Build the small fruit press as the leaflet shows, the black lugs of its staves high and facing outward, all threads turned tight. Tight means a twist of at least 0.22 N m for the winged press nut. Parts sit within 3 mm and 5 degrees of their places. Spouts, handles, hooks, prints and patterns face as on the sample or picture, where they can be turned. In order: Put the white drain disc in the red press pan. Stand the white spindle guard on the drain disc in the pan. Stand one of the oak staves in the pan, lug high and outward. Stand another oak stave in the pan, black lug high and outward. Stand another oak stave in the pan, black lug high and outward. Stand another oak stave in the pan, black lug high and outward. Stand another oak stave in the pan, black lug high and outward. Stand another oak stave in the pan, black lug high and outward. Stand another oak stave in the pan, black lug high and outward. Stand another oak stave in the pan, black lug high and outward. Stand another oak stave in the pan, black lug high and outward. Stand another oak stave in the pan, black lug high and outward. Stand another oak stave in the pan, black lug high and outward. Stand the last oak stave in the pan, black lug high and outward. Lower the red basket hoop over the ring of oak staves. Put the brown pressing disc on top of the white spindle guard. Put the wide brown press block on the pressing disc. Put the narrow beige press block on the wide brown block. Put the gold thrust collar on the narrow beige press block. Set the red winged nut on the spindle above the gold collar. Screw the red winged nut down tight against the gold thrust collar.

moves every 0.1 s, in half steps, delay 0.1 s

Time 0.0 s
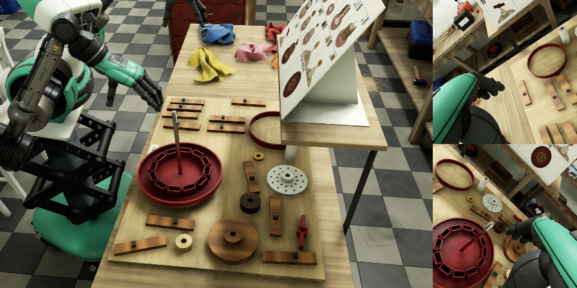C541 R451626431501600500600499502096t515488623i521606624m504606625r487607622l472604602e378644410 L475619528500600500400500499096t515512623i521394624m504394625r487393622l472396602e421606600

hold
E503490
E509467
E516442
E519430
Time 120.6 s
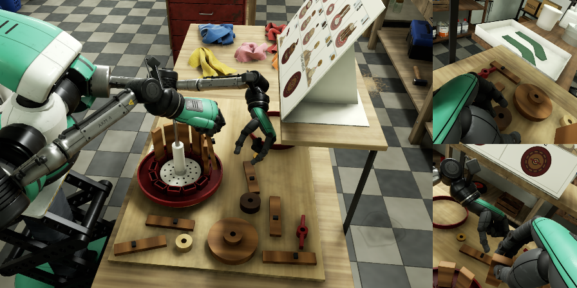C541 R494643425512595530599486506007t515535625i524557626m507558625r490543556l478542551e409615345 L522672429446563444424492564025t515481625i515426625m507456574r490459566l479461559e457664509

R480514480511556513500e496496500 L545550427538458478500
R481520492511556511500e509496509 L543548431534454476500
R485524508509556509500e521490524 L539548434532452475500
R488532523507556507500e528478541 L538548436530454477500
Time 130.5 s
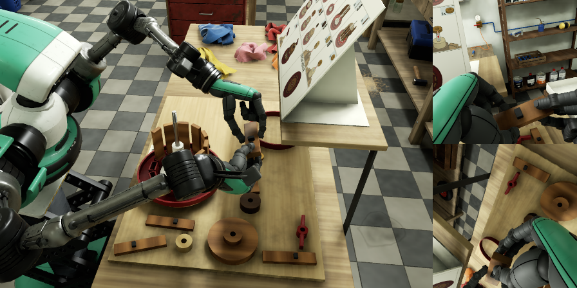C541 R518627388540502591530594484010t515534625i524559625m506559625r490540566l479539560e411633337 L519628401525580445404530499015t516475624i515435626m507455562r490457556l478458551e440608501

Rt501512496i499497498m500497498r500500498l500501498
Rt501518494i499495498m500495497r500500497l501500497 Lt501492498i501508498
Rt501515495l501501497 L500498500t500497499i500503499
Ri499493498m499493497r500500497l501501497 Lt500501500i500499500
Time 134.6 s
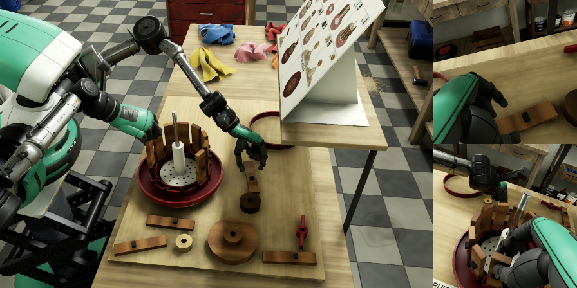C541 R454659441506592538599499487007t515536624i523558626m506558625r490543556l478542551e406616342 L526695443504592460400500491024t515481624i515425626m507457574r490460566l479461560e449629526

R500510500502502498500 L498506500
R498512500 L498508500
R498512500 L498506500
R500512498 L500506500
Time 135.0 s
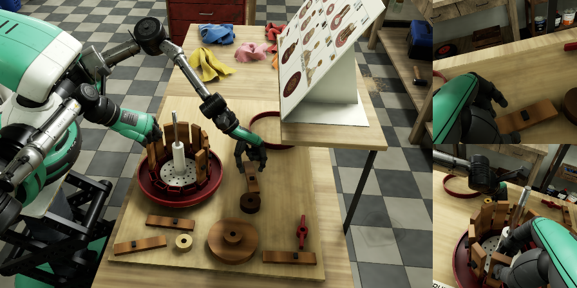C541 R454661441508591540599498486007t516536624i523558626m506558625r490543556l478542551e406617341 L526697443504592460400500491024t515481624i515425626m507457574r490460566l479461560e450630526

R500500500500500500500 L500500500
hold
R500498500
hold
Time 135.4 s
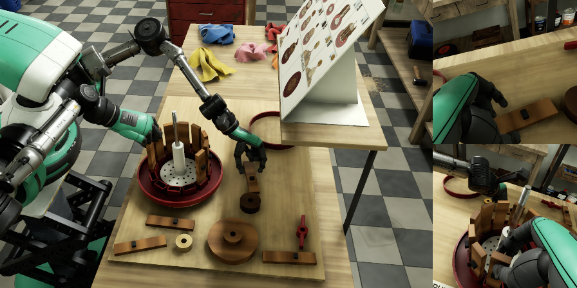C541 R454661441508591540599497486007t516536624i523558626m506558625r490543556l478542551e406618341 L526697443504592460400500491024t515481624i515425626m507457574r490460566l479461560e450630526

hold
L500498500
R500498500t499513495
R500494500
R500490500
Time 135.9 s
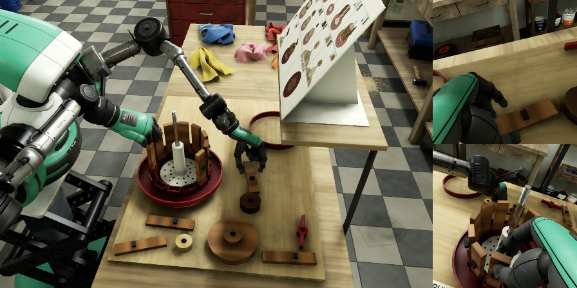C541 R454661441508591540599497486007t516536624i523558626m506558625r490543556l478542551e406618341 L526697443504592460400500491024t515481624i515425626m507457574r490460566l479461560e450630526

hold
R498496500
hold
hold
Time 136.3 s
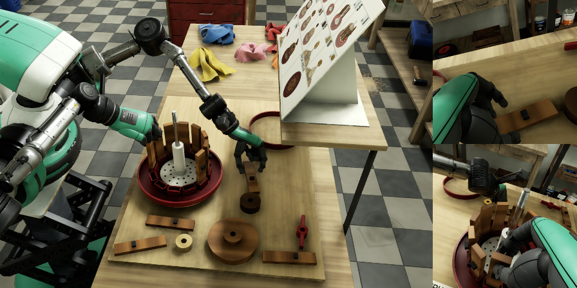C541 R454660441508591540599497486007t515535624i523558626m506558625r490543556l478542551e406617341 L526697443504592460400500491024t515481624i515425626m507457574r490460566l479461560e450630526

hold
R500504500502500502500 L500500500498502502500
R500508498504500502500 L498502500
R500510498504502500500 L498504500
R500510498 L498506500
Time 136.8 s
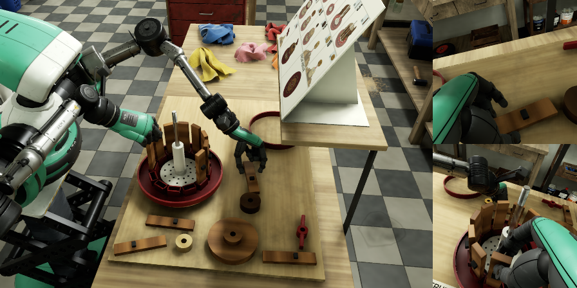C541 R454661441507591541599498486007t515535624i523558626m506558625r490543556l478542551e406618341 L526697443502591459400499492024t515481624i515425626m507457574r490460566l479461560e450631527

R500512500 L500506500
R500512500 L500506500
R498512500 L500504500
R498510500 L498504500
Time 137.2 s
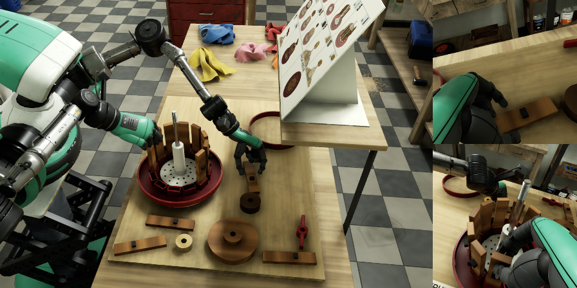C541 R454663441508590542599498485007t515535624i523558626m506558625r490543556l478542551e406619340 L526699443502591459400499492024t515481624i515425626m507457574r490460566l479461560e450631526

R500510500 L498504500
R500510500 L500506500
R500512500 L500506500
R500510500
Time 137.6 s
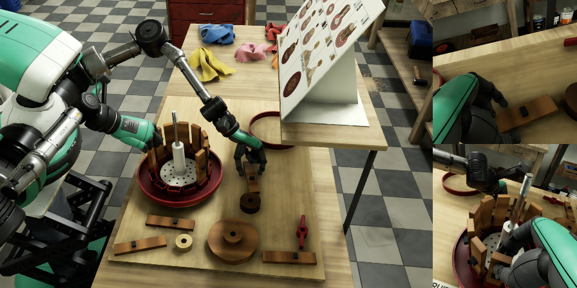C541 R454666441508590542599498485007t515535624i523558626m506558625r490543556l478542551e407620340 L526700443502591459400499492024t515481624i515425626m507457574r490460566l479461560e450632526

R498506500 L498504500
R498502500 L500504500
hold
L500504500
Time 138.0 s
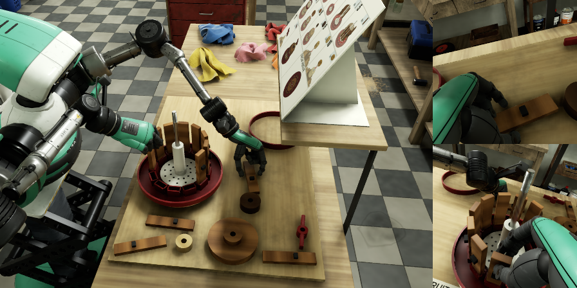C541 R454667441508590542599498485007t515535624i523558626m506558625r490543556l478542551e407620340 L526700443503591459400500492024t515481624i515426626m507457574r490460566l479461560e450632526

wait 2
Rt500507498i500496498m500497499 Lt500495500i500505500
Rt500501500i500499500m500499500 L500502500
Rt500499500i500501500m500501500 Li500506500
Rt500499500i499502500m500502500 Lt500495500i500507500
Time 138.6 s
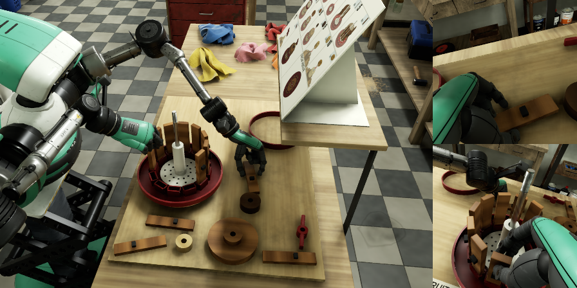C541 R454667441508590542599498485009t516534624i524558626m506558625r490543556l478542551e407620340 L526700443503591459400500492020t515477625i515427626m507457574r490460566l479461560e450632526

R500494500t500498500i500502500m500503500 Lt500495500
R500486500t500498500i500503500m500503500 Li500508499
R500472500t500492500i500509500m500508500r500498502l500499501 L496504498t500495500i500509499
R502462498t500490500i500511500m500510500r500499504l501498505e488488499 Lt500500499i500505499
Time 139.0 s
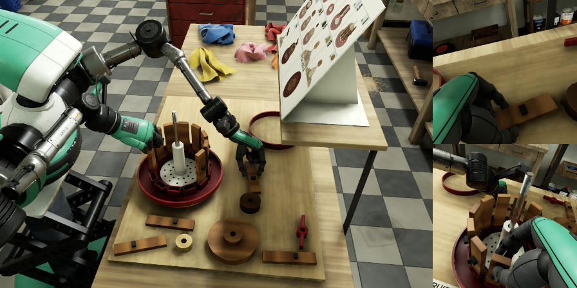C541 R454665441508590542599498485014t515532624i523561626m506562625r490543556l478542551e407620340 L526700443503591459400500492014t515473625i515430626m507457574r490460566l479461560e450632526

R505452491502500502500r500497505l500498504e481492494 Lt500492498i501512497m500500499r500500499l500500499
R512448483506502503500r500499506l501498506e478502486 Lt501483495i503520494m500500497r500500497l500500497
R524446463513506507500l500499504e473520473 Lt502476492i504525491l501500497
R535446446517508508500r500501503l500500504e468532465 L498500500m500500497r500500497
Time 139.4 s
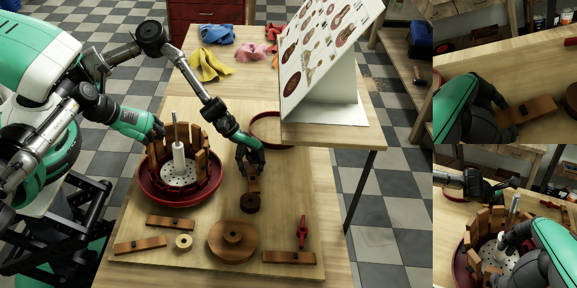C541 R456655438507589544599500484033t515523624i523571626m506571625r490540562l479539556e404619339 L526700443503591459400500492012t515472624i515432626m507457572r490460564l479461558e450632526

R538450438519508510500r500500502l500500502e468536465 L498480498500500500500i503524492m500500497r500500497l501499497
R540450438521508512500r500500502e473532473 L498454498498500498500t502482494i502520494m500500497
R542450439521510512500 L488422499493496489500t501488497i501513497m500500497r500500497
R544450443523510512500 L476408499490492479500t501490498i502511498m500500497r500499497l500500498e471458529
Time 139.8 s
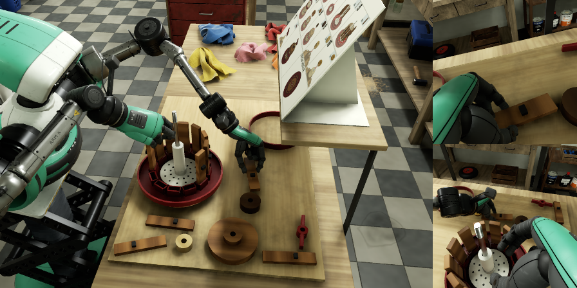C541 R464644426503582557597511479034t515522624i523571626m506571625r490540565l478539559e397626332 L526694443504591458400501492012t515472624i515432625m507457569r490460561l479460555e450630527

R551452452526512513500 L463400494485488469500m500500497l500500498e465456534
R562454461530514515500 L459400492482484466500m500500497r500499498l500500498
R572460476532514519500 L457402492480484464500t501488497i501513497m500500497r500499498l500499498
R577462488534516519500 L457402492480484464500t501486496i501515496m500499498e477484527
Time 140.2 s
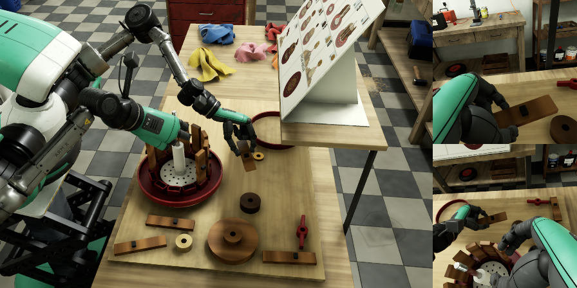C541 R475634417501570572593525474034t515522624i523571626m506571625r490540566l478539559e397629331 L519673442528582450404521481013t515472624i516432626m507457565r490459558l479460553e443623534

R578464492536516518500 L457404492480484462500t502483495i502517495r499499499e481482514
R575462490536516518500 L457402490480484462500t502481494i503519494m500498499r499499499l500499499e484480506
R575462484534516519500 L457402490480484462500t502479493i503521493e489482495
R573462482534518517500 L459404490482484464500t503477492i504523492r500498499e493482489
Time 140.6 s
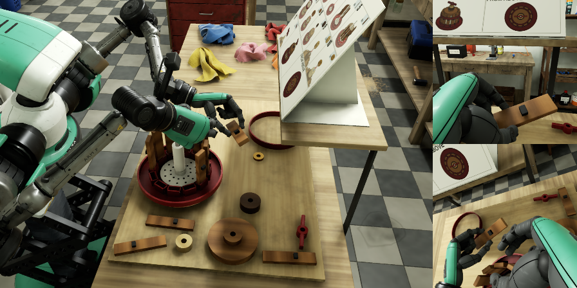C541 R491625416500550587585545474034t515522624i523571626m506571625r490540566l478539559e405628335 L511652440554563444416542466013t515472624i515433626m507455563r490458556l478459551e439619538

R567462483532516515500 L461408490482484466500e494478481
R557468486528512513500 L465414490483486468500t502477492e502488480
R536482502517508510500 L471432491485488471500e512502481
R518496518509506505500 L479452494490492479500e511504487
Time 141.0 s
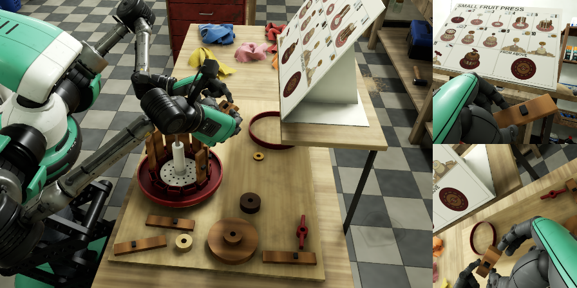C541 R504618413504531595577559477034t515522624i523571626m506571625r490540566l478539559e412627340 L504633438573540445432555451013t515472624i516433626m507455563r490457556l478458551e438615535

R506500519 L488474497495496488500
L496490500498498496500
L500498500
hold
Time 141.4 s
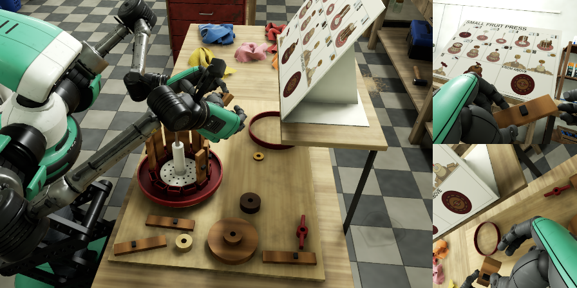C541 R506617416506529596576561477034t515522624i523571626m506571625r490540566l478539559e414627342 L502628438577533446438558447013t515471624i516433626m507455563r490457556l478458551e439616533

R500500502502500500500t500503500i501496500m500498500
R501506512504500500500t500505500i501494500m500495500
R502512524506498499500i500494500
R503512530t500504500i500494500m500495500
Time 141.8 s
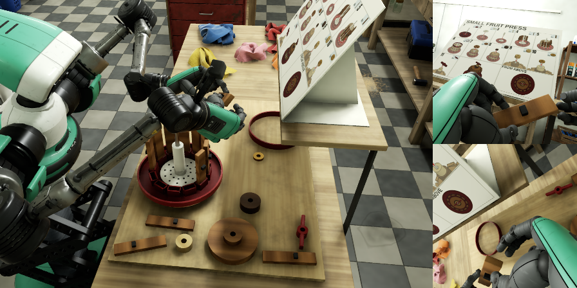C541 R506618417506527596576561478027t515526624i524567626m506568625r490540566l478539559e414627341 L502628437577533446438558447013t515471624i516433626m507455563r490457556l478458551e439616533

R503508530504500500500t500504500i500494500m500495500
R501506526t500504500i500494500m500495500
R500504518t500504500i500494499m500495500
R499502510t500504500i500494499m500495500
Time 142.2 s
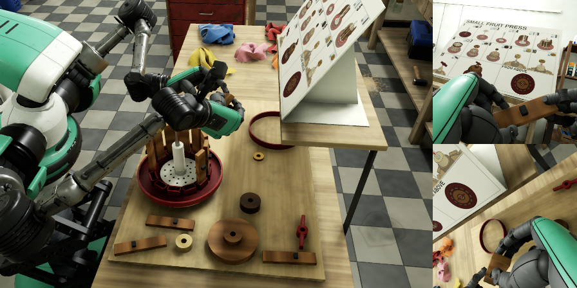C541 R507620423505525597576561480016t516530624i524560626m506562625r490540566l478539559e416628342 L502628437577533446438558447013t515471624i516433626m507455563r490457556l478458551e439616533

Rt499504500i500494500m500495500
Rt499504500i500499500m500495500
Rt500499500i499501500m500495500
Rt500504499i499497499m500499499 Lt503478492
Rt501510497i499493498m500497498r500500499l500500499
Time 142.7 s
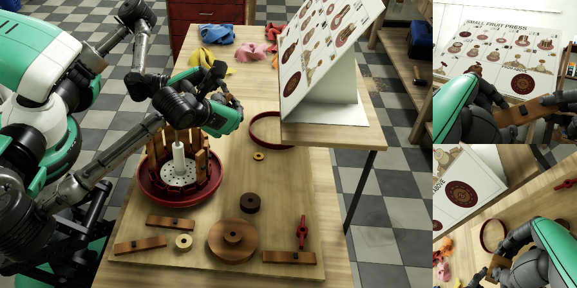C541 R507620424505525597576561480010t515532625i524557626m506557626r490540566l478539559e416628343 L502628438577533446438558447013t515471624i516433626m507455563r490457556l478458551e439616533

Rt501517495i499491497m499495497r500500497l501500497
Rt501517494i498491497m499493497
Ri498491497r500500497 Lt502483495i502517495
Rr500500497l501501497 Lt501494499i501506499
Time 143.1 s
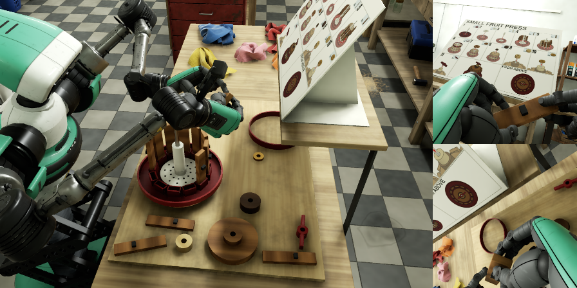C541 R507620424505525597576561480007t515534624i524556626m506556625r491540563l479539557e416628343 L502628437577533446438558447013t515472624i516433626m507455563r490457556l478458551e439616533

Ri498490497 L500498500t500501500i500499500
Rr499500497 Lt500501500i500499500
Rr499500497l500500498 L496496502t500501500i500498500
L481488510t500501500i500498500
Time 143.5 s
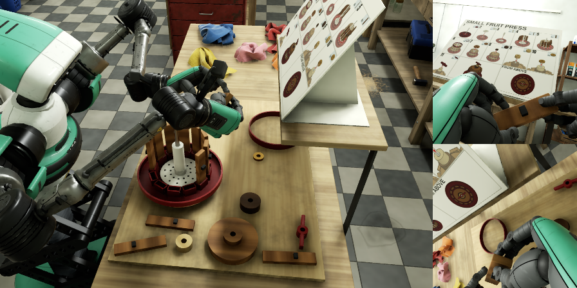C541 R507620424506525597576561480007t515534624i524555626m506556625r490540560l479540554e416628343 L502628437577533446438558447016t515475624i516431626m507455563r490457556l478458551e439616533

R496500498498498498500 L468476519502502502500t500505500i500494500m500501502r500501501l500501501
R483502492493492493500t503516495r500501498l500501499 L466456536507512505500t500509500i500493500m500501505r500501502
R468506481487486487500e478500482 L471438549511524509500t500507500m500501506r500502506l501502505
R451510473478478482500 L486428558516536514500m499500506r500501504l501501504e439538605
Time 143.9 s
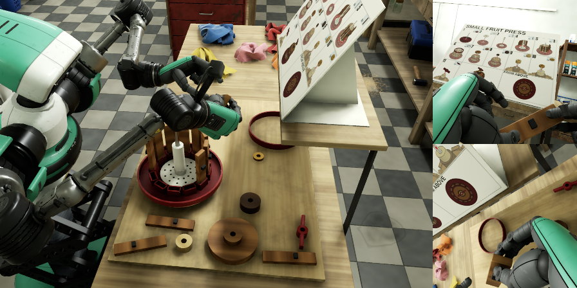C541 R505621423503528596579558481007t515534624i524555626m506557625r490541557l479540552e416628342 L496622443573537443434558453025t515481624i516425626m507456566r490458557l478459552e435615540

R438512466474470479500r500501499l500501499 L500424562520544518500m499500506r500501507l501502504
R432520463471466477500 L511428563520548518500m500501505r500501505l500500504e451548573
R430528465469466475500 L510436561520548516500l500500504e463538550
R425534474467466473500i497490496r500502499 L510472561520548516500
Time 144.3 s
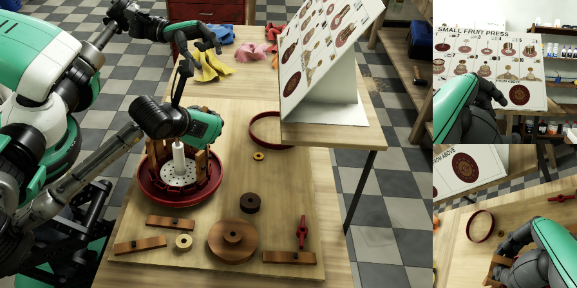C541 R491625415490546588590542488007t515534624i524555626m506557625r490542556l478542551e408630336 L495608455548553430417554483028t515483624i516423626m506456573r490460565l479461558e423623558

R422542484467464473500 L510506561520548516500m500500501r500500501
R421548492469464473500 L510544559520548518500
R423552494469464475500 L510572557520548518500i499500500
R423552496469466475500 L510586555520548516500
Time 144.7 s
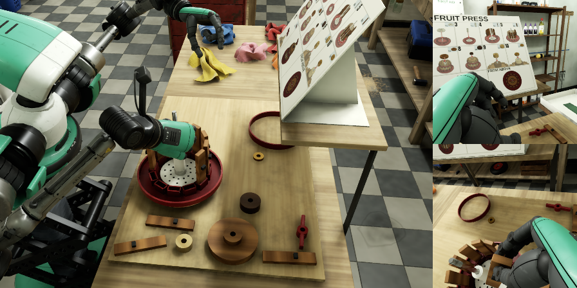C541 R475636411482568571597522504007t515534624i523555626m506556625r490543556l478542551e400635329 L496612467517567428412543519028t515483624i516423626m506457574r490460566l478461560e420631564

R421552496467466475500 L510586553520548516500
R422554504467464475500e456516482 L508580554522548516500
R427550516469466475500 L508574554522548516500
R451534549476472478500 L510566553522548516500
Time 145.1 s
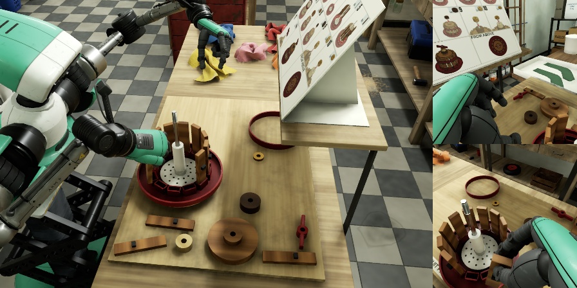C541 R459648411481585548597507525007t515534624i523555626m506556625r490543556l478542551e390640325 L497629479486577438420527553028t515483624i515423626m506457574r490460566l478461560e423638565

R476520581482480486500 L510562553522548518500
R498512597489486491500 L509554551520546516500e546492457
R505512588493492495500e560458534 L509550547520542516500
R504522556496496496500 L506538538517534512500
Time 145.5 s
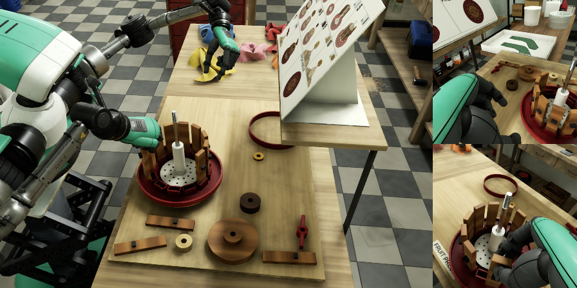C541 R455653426485592535593501537007t515533624i523555626m506556625r490543556l478542551e396636328 L498642491459581459439510579028t515483624i515423626m506457574r490460566l478461560e432639558

R500530524 L503526526513526509500
R498524504 L499514512
hold
hold
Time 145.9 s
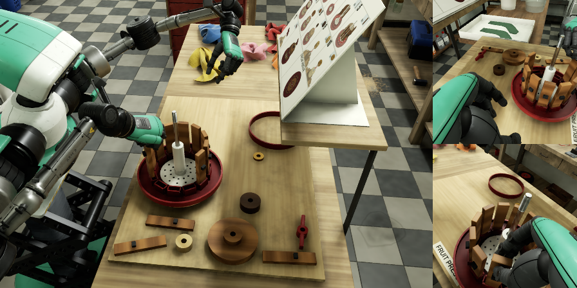C541 R455658431485593534592501538007t515533624i523555626m506556625r490543556l478542551e402633331 L499647496449581472452501588028t515483624i515423626m506457574r490460566l478461560e438638552

L500498502500500500500
L500500500
R500500500
R502504500502504500500
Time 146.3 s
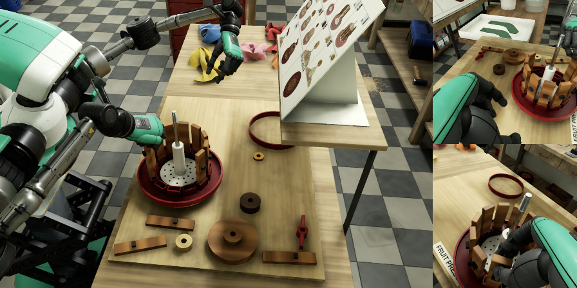C541 R455657431485593534592501538007t515533624i523555626m506556625r490543556l478542551e401634331 L499647496449581472452501588028t515483624i515423626m506457574r490460566l478461560e438638552

R502508500504508500500
R502508500506510499500
R502510500504510500500
R500510500
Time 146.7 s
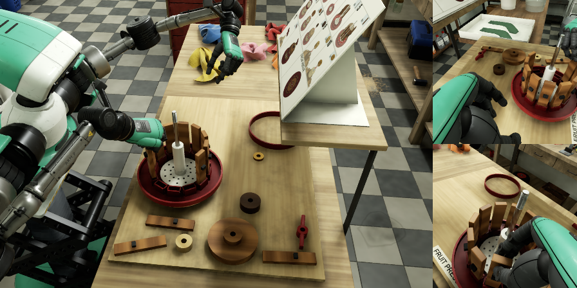C541 R456659431487592538594499533007t515533624i523555626m506556625r490543556l478542551e401634330 L499647496449581472452501588028t515483624i515423626m506457574r490460566l478461560e438638552

R500510500
R500510500
R500510500
R498510500
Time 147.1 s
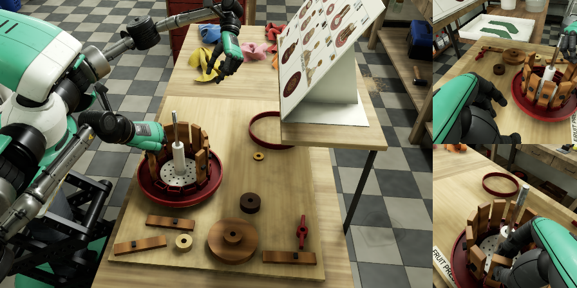C541 R456661431488592538595499532007t515533624i523555626m506556625r490543556l478542551e400635330 L499647496449581472452501588028t515483624i515423626m506457574r490460566l478461560e438638552

R498510500
R500510500
R500510500
R500510500
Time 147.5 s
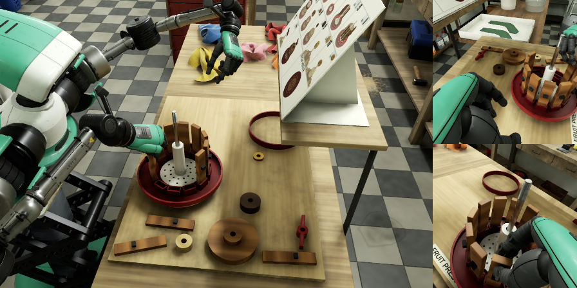C541 R456664431488592538595499532007t515533624i523555626m506556625r490543556l478542551e400636330 L499647496449581472452501588028t515483624i515423626m506457574r490460566l478461560e438638552

R500510500
R498510500
R498508500
hold
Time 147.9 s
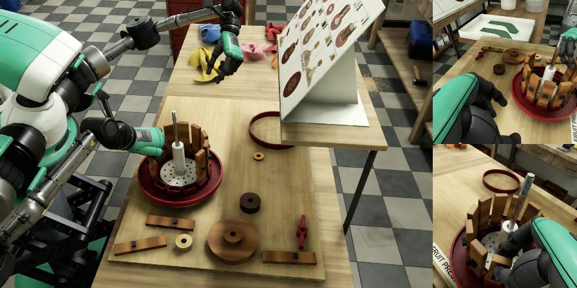C541 R456666432488592538595499532007t515533624i523555626m506556625r490543556l478542551e400637329 L499647496449581472452501588028t515483624i515423626m506457574r490460566l478461560e438638552

R500502498t503515495i498489495
hold
hold
R500498500t502512497i498492497m500495498
Rt501504499i499497499m500498499
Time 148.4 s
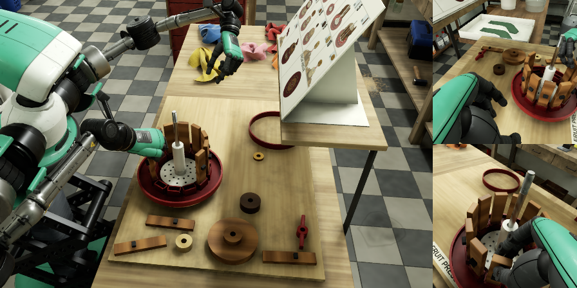C541 R456666431488592538595499532007t515533624i523554625m506556625r490543556l478542551e400637329 L499647496449581472452501588028t515483624i515423626m506457574r490460566l478461560e438638552

Rt500499500i500501500m500501500
R498496500t500499500i500501500m500502500
R498492500t500499500i500502500m500502500
R500486500t500498500i500502500m500503500
